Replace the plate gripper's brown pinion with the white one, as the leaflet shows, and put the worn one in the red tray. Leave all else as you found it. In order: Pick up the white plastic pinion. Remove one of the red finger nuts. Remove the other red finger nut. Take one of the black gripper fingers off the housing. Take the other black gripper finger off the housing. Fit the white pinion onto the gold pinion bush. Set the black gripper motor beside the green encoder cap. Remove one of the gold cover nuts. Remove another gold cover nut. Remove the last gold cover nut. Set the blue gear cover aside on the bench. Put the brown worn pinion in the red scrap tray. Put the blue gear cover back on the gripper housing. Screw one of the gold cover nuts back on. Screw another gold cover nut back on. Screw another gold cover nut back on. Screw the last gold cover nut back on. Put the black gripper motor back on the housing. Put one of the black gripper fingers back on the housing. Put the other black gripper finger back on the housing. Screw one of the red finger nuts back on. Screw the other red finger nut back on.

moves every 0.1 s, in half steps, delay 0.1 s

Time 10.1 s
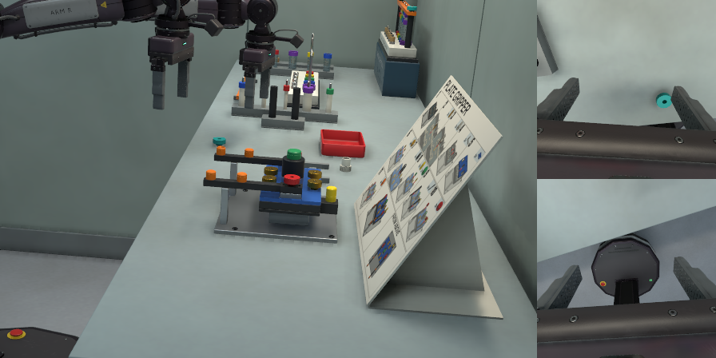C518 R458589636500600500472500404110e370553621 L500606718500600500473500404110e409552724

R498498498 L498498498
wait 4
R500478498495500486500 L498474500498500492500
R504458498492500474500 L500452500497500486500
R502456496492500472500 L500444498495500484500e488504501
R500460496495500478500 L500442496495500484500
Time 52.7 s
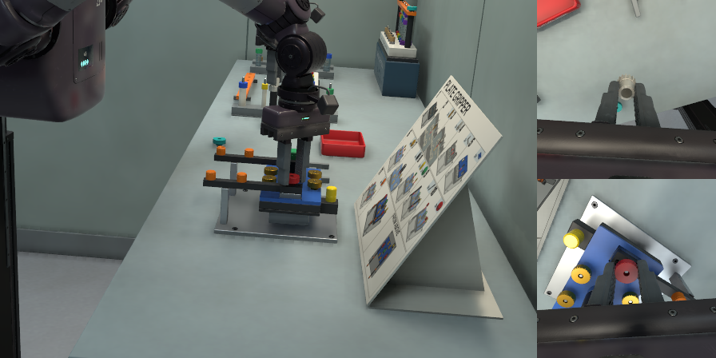C518 R517606574500600500419500442025e456507537 L509586683500600500452500412018e451508729

hold
hold
R496498500500526500500
R496498500500570500500
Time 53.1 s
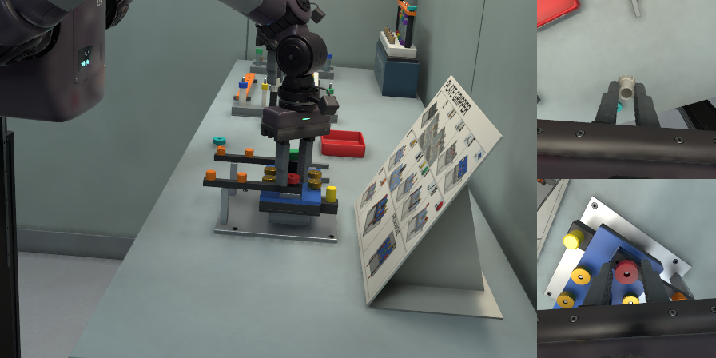C518 R517606574500600500417500444033e456507537 L509586683500600500452500412018e452508729

R498498498500598500500
R498498498500608500500
R498498498500610498500
R496500500500608500500
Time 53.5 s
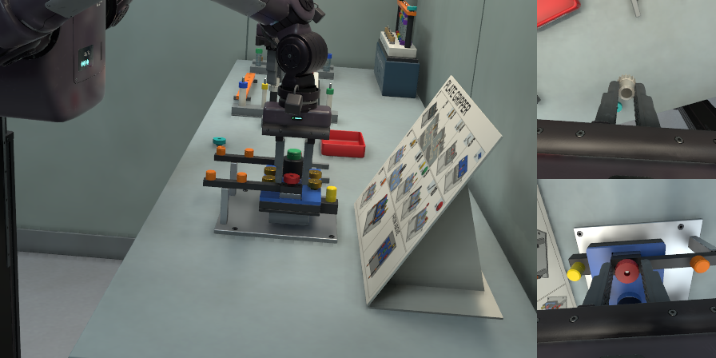C518 R517606574500600500401500515033e457511534 L509586683500600500452500412018e451508729

R496500500500608500500
R498500498500608500500e506518496
R498498498500608500500e502504502
R496498498500608500500e504504502
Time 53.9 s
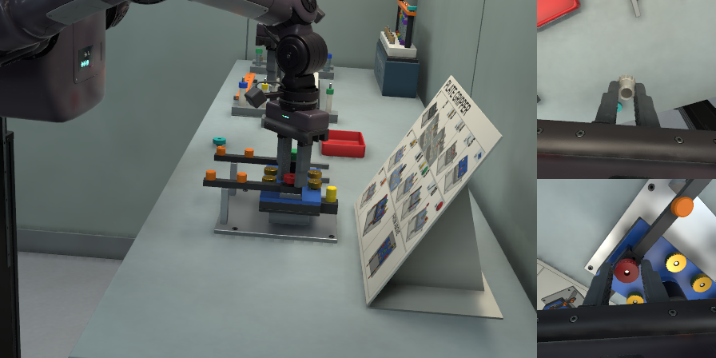C518 R517606574500600500444500583033e459516531 L509586683500600500452500412018e451508729

R496498500500608500500e504500504
R498500498500610500500
R498500498500610500500e504502504
R496500498500608500500
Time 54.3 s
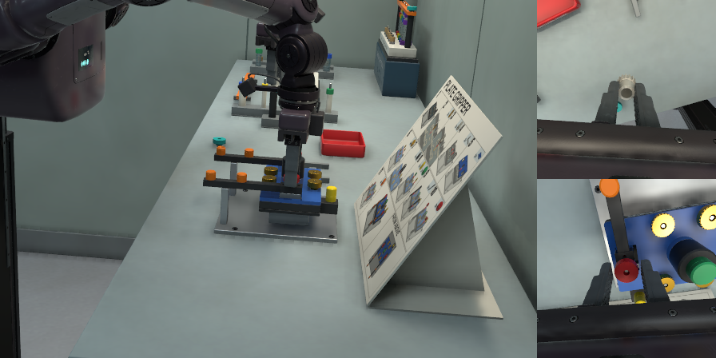C518 R517606574500600500524500597033e459517531 L509586683500600500452500412018e451508729

R498496500500608500500e502498506
R498498498500610500500e502500506
R496498500500610500500e504500506
R496500500500610500500e504504502
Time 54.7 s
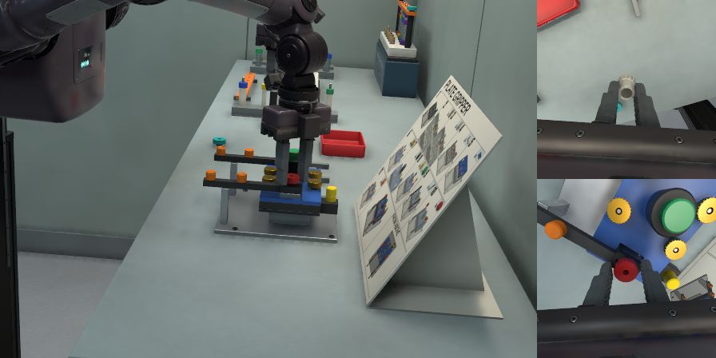C518 R517606574500600500588500547033e459517531 L509586683500600500452500412018e451508729

R498500498500608500500e504500506
R498500498500608500500e504500506
R498498500500608500500e504502504
R496498500500608500500e504502504
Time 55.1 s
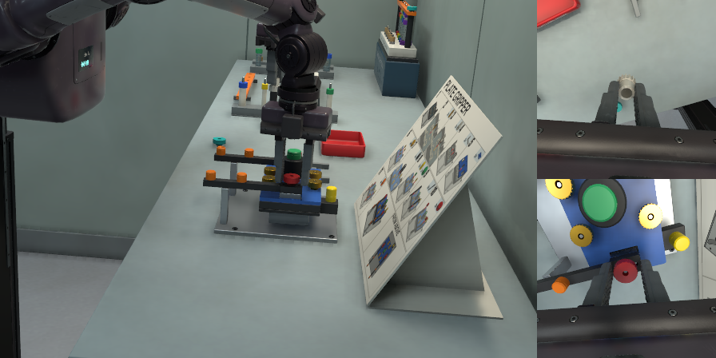C518 R517606574500600500594500467033e458516531 L509586683500600500452500412018e451508729

R496500498500610500500e504502504
R496500498500610500500e504502504
R496500498500584500500e502498506
R498498498500540500500
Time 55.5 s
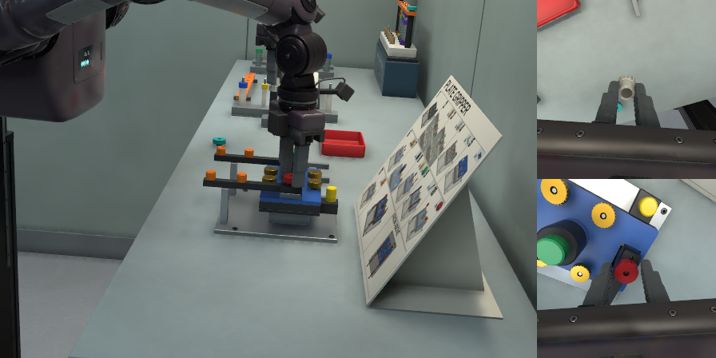C518 R517606574500600500541500409033e459516531 L509586683500600500452500412018e451508729

hold
hold
hold
R496500500502500500467
hold
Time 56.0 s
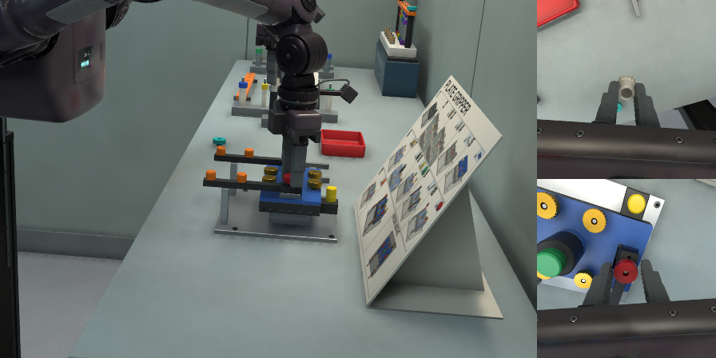C518 R517606574500600500532500405033e458516532 L509586683500600500452500412018e451508729

hold
R498498498
hold
hold
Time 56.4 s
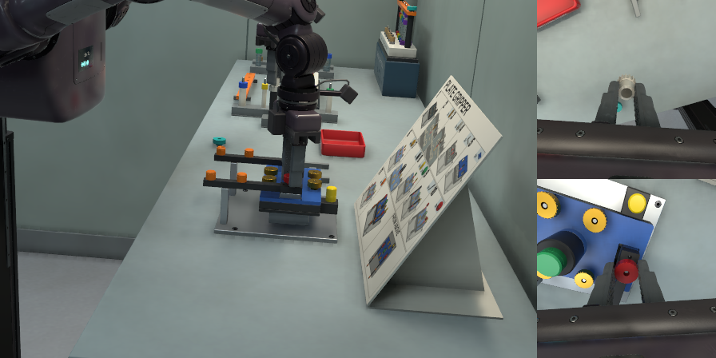C518 R517606574500600500532501405026e458516531 L509586683500600500452500412018e451508729

R498498498500474500500
R498498500500430498500e499482514
R498498500500400498500
R496498500500392500500
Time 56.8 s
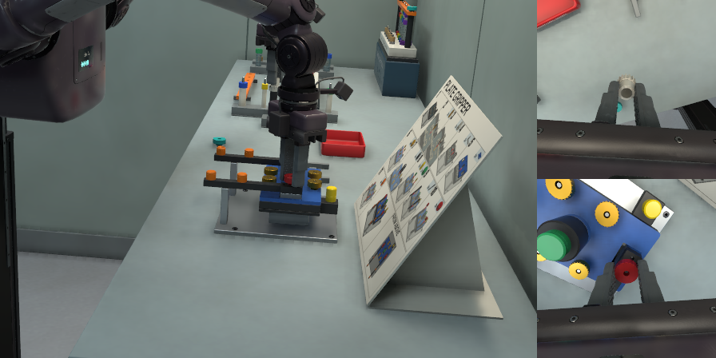C518 R517606574500600501562500422026e458514532 L509586683500600500452500412018e451508729

R496498498500392500500
R498498498500392498500e499492508
R498498498500392498500e504502504
R498498500500390500500
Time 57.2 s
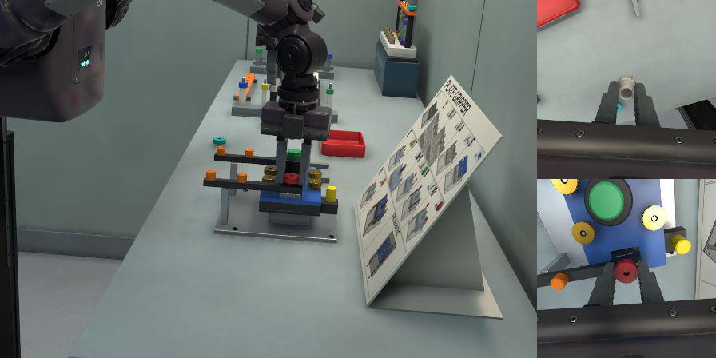C518 R517606574500600500600500493026e457510534 L509586683500600500452500412018e451508729

R496498500500390500500e504504502
R496498498500392498500e504508496
R496498498500392500500e502504500
R498498498500390500500e504504504
